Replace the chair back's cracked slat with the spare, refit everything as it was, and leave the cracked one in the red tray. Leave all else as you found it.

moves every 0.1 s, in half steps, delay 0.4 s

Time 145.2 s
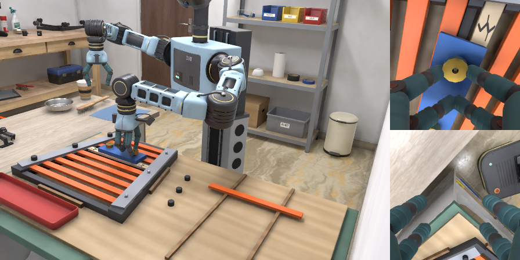C522 R405592613500600500597500525060t519462631i519538631m481537631r481462631e414552688 L453623515500600500489500401019t519518629i519483631m481495626r481504625e527578496

hold
hold
L504498501
hold
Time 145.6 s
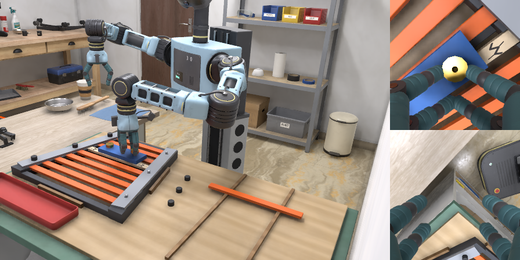C522 R406592613500600500597500525060t519462631i519538631m481537631r481462631e414552688 L453622513500600500534500406019t519517629i519483631m481495626r481504625e527577496

L504490501t500468481i500548458m500533470r500467470
L504478501t500472485i500543466m500528477r500472477
L515470492500510500500t500477489i500538474m500523484r500478484
L536470476500524500500t500486495i500521487m500524485r500476485
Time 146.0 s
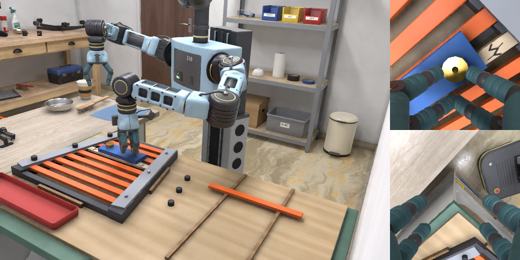C522 R406592613500600500597500525060t519462631i519538631m481537631r481462631e414552688 L453622513500600500536500407019t518517629i519483631m481495626r481504625e528577496

L562476454500542500500t500488496i500519490m500522487r500478487
L572486447500546500500t500506506i500490507m500493505r500508505
L554494463500534500500t500507504i500493504m500495503r500505503
L529498481t500497500i500507498m500509497r500492497
